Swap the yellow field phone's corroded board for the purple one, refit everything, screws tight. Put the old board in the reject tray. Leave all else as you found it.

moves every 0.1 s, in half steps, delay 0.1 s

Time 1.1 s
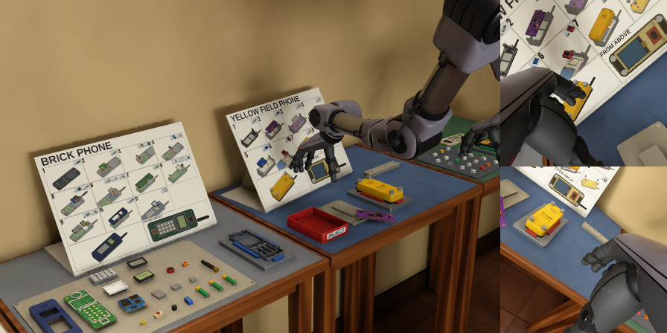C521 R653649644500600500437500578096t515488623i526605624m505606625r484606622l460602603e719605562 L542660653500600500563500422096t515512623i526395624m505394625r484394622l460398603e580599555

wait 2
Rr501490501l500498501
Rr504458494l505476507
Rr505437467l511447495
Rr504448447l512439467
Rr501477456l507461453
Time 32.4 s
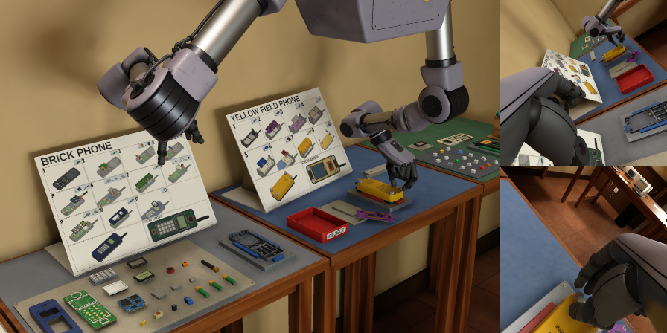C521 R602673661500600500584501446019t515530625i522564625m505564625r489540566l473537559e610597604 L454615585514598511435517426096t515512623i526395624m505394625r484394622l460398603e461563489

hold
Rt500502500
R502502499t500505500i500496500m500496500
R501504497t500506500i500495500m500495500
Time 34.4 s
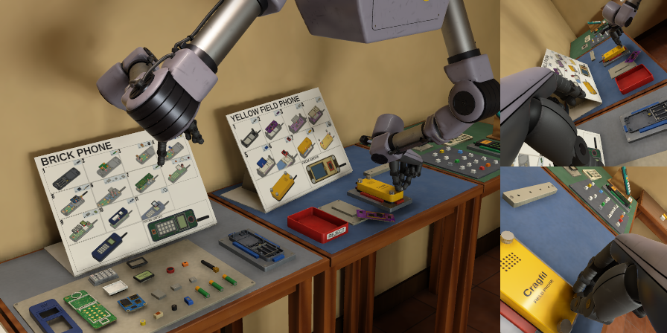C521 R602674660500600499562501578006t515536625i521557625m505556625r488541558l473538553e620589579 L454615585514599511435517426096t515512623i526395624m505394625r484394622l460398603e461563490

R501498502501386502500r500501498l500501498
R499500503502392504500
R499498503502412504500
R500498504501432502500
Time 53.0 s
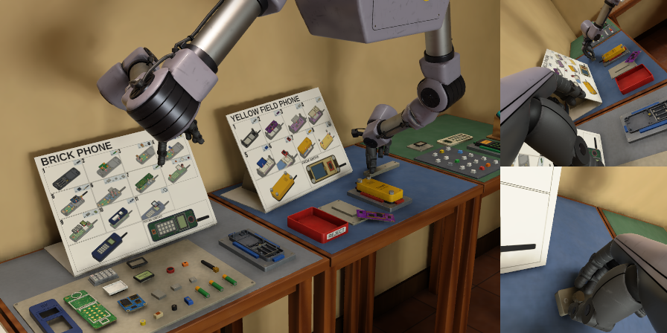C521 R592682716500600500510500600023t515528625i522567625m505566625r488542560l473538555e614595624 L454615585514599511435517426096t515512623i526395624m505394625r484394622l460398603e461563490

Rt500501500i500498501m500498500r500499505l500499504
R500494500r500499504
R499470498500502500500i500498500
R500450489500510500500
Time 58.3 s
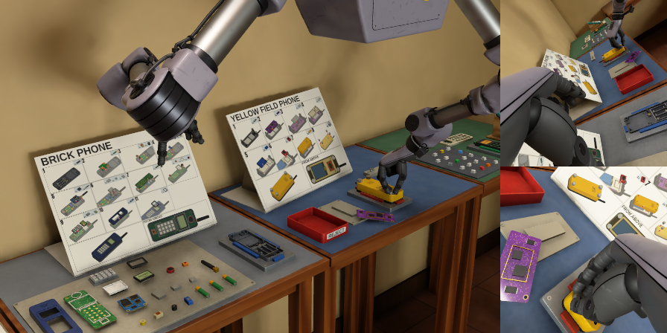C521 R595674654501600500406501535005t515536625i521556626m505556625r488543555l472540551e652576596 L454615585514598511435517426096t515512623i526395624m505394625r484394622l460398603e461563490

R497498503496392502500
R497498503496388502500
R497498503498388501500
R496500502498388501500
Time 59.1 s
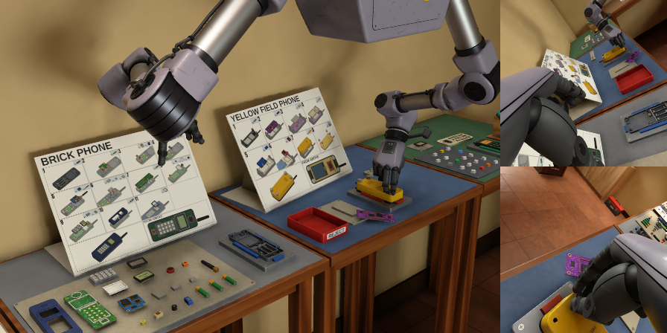C521 R595674654499600501462501407005t515536625i521556626m505556625r488543555l472540551e634589615 L454615585513599511435517426096t515512623i526395624m505394625r484394622l460398603e461563490

R497500499499392498500
R497500499498426496500t500515495
R497500499498470496500
hold
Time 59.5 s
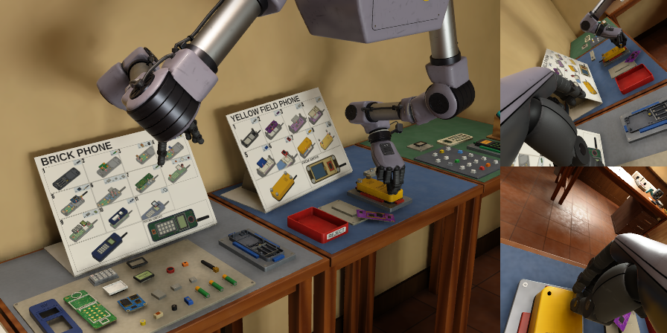C521 R595674654499600500532500405005t515536625i521556626m505556625r488543555l472540551e615596611 L454615585513599511435517426096t515512623i526395624m505394625r484394622l460398603e461563490

hold
R497500499500506500500t500513495i499492497m500495498
R497498499500518500500t500506498i500497499m500498499
R499498498500554500500t500499500i500501500m500500499
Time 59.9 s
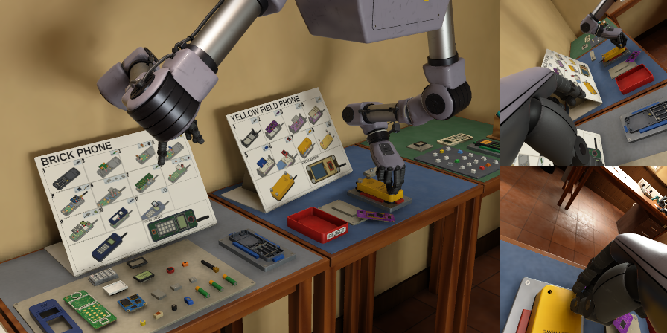C521 R595674654500600500534500406005t515536625i521556626m505556625r488543555l472540551e614596611 L454615585514598511435517426096t515512623i526395624m505394625r484394622l460398603e461563490

R500500500502592499500m500501500
R501498502500610500500t500499500
R500496500499616503500i500501500m500501500
R500496500499616503500t500498500i500502500m500502500
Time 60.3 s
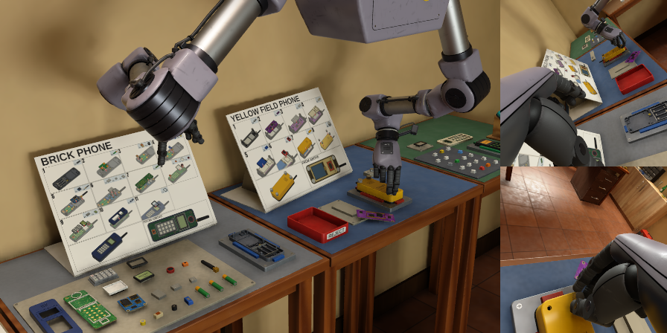C521 R595674654501600500465501406009t515534625i521558626m505558625r488543555l472540551e635588615 L454615585514598511435517426096t515512623i526395624m505394625r484394622l460398603e461563489

R500498500501616502500t500495500i501506499m500506500r500499502l500499502
R500498500501616502500i501507499r500498506l500499504
R501500497501614502500t501498499i500504499r500497507l501498505
R499500498501614502500i500501500m500501500r500498506l500498505
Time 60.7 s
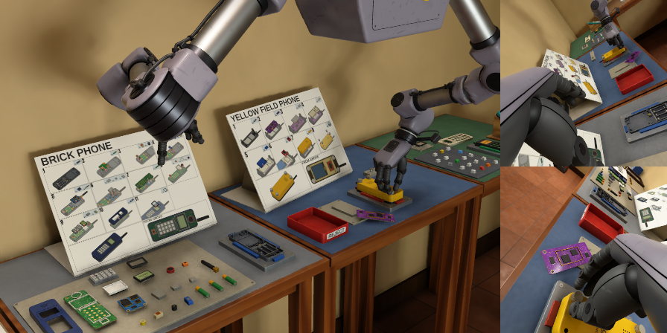C521 R594674654501600500410501456018t515530625i522563625m505563625r488542557l473539553e649580611 L454615585514598511435517426096t515512623i526395624m505394625r484394622l460398603e461563490

R499500498503612501500t500501500r500499505l500499504
R500500500503600501500l500500503
R500500500503590501500
R498500501502584499500r500500501l500500501
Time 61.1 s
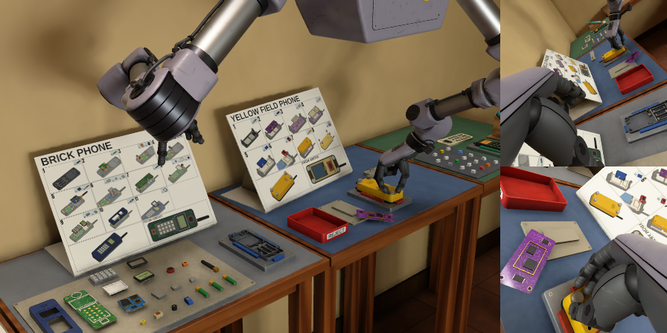C521 R595674654500600499406501535019t515530624i522564625m505564625r489540565l473537558e652576594 L454615585514598511435517426096t515512623i526395624m505394625r484394622l460398603e461563490

R497500499504574498500
R499500498504566498500
R500500500502562499500
R497500499502560499500
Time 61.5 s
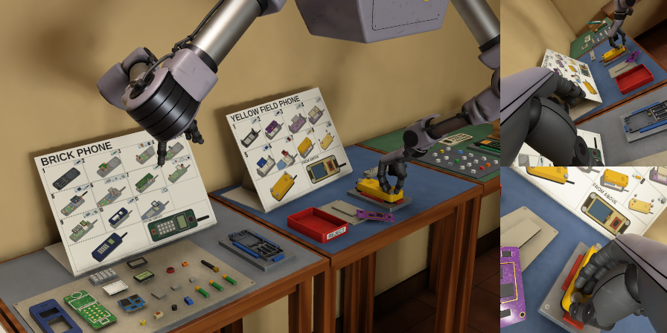C521 R595674654500600499440501580019t515530624i522564625m505564625r489540566l473537559e641578578 L454615585514599511435517426096t515512623i526395624m505394625r484394622l460398603e461563490

R496500500502562499500
R497500499502562499500
R499498503502566499500
R499500503502584499500
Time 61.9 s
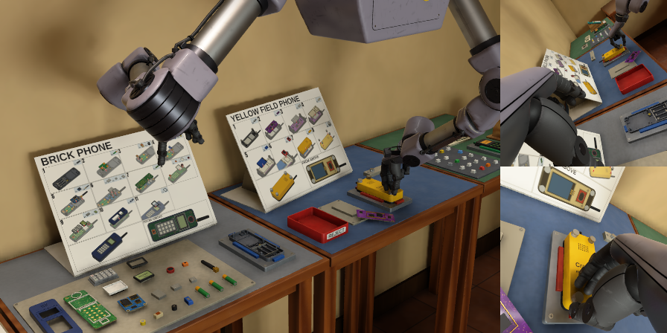C521 R594674654500600499489501599019t515530624i522564625m505564625r489540566l473537559e630581572 L454615585514599511435517426096t515512623i526395624m505394625r484394622l460398603e461563490

R499500503500604500500
R499500503500614500500
R499500503500614500500
R501500502500616500500
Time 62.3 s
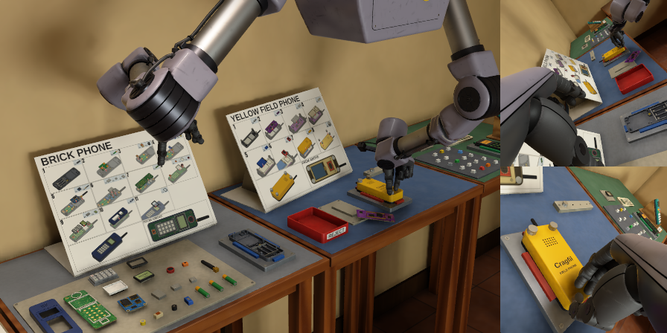C521 R594674654499600500561501579019t515530624i522564625m505564625r489540566l473537559e613588573 L454615585513599511435517426096t515512623i526395624m505394625r484394622l460398603e461563489

R500500500499616498500
R500500500497614499500
R498500501497614499500
R501500502497616499500
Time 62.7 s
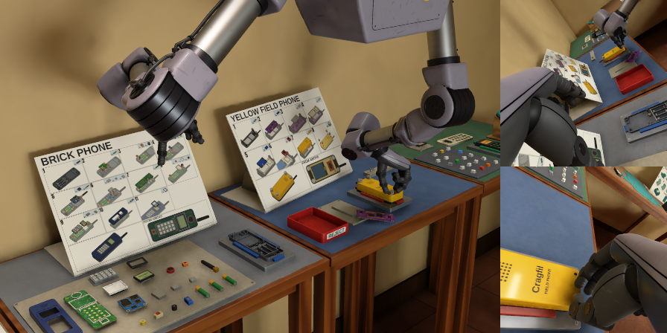C521 R594674654499600501599501516019t515530624i522564625m505564625r489540566l473537559e604593583 L454615585513599511435517426096t515512623i526395624m505394625r484394622l460398603e461563489

R501500502497608499500
R501500502496566500500
R500500500
hold
